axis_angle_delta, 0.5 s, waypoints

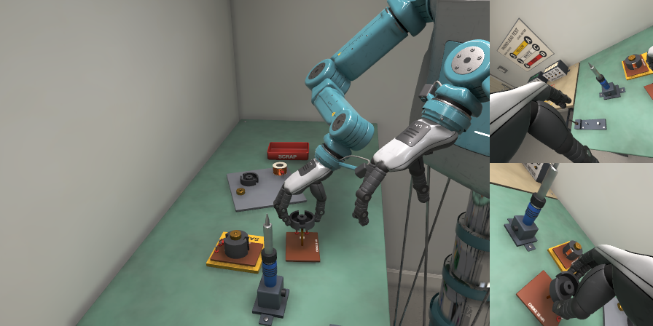R 427 -114 86, 0 0 -100, 96 -29 0, 49, tips 16 14 124, 21 78 125, 4 78 125. L 391 123 246, 0 0 -100, -100 0 0, 96, tips 15 12 123, 21 -106 124, 4 -106 125. Base. Camera 761 544 587, -27 -86 -44, -94 33 -7

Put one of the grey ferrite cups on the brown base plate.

right position: 0.0 0.0 -2.5; gripper: 3.4; thumb: 0.1 1.9 -0.3; index: -0.1 -1.3 -0.2; middle: 0.0 -0.8 -0.2
left position: 0.0 0.0 0.0
base: 0.0 0.0 0.0
